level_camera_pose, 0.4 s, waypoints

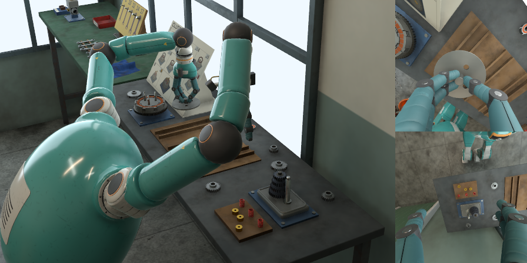R 79 709 1323, 0 100 0, -33 0 95, 126, tips 0 -75 146, 12 74 147, -12 74 147. L -75 920 1916, 0 100 0, 90 0 -44, 5, tips 0 11 145, 12 -11 146, -12 -12 147. Base. Camera 1070, -2 49 87, 100 4 0
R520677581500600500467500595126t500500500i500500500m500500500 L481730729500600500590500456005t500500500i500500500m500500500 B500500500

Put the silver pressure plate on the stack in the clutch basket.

L457730755500600500583500445000t500488495i500508497m500511496
